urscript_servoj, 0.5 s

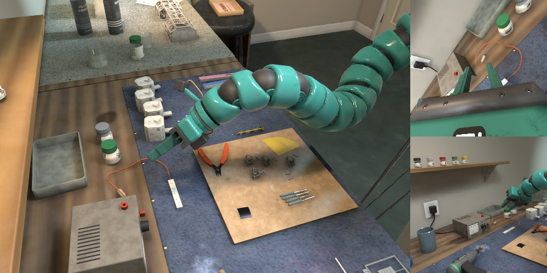R joints -27 17 -28 18 -49 -26 -142, 592 408 117, 63 48 -61, 26 -87 -42, 35. Torso joints 646. Camera 251 844 620, 35 -68 -64, -89 -45 0
servoj([-0.4751, 0.2953, -0.4888, 0.3207, -0.8611, -0.4532, -2.4771])
rq_move(174)
set_torso([0.646])

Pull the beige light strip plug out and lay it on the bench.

halt
